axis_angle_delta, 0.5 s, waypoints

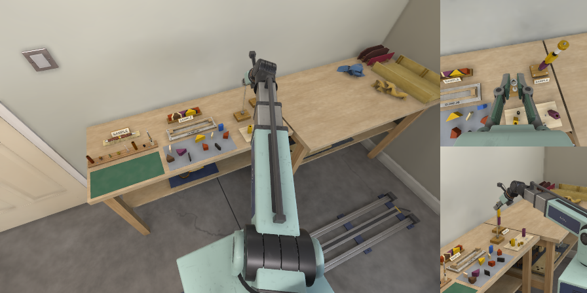R 762 -310 245, 70 -10 -70, -14 -99 0, 14. Camera 24 141 838, 56 -23 -80, -39 -92 0

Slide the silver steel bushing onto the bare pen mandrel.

position: 0.0 0.0 -11.3; rotation: 0.48 0.88 -0.01 0.4; gripper: 0.8
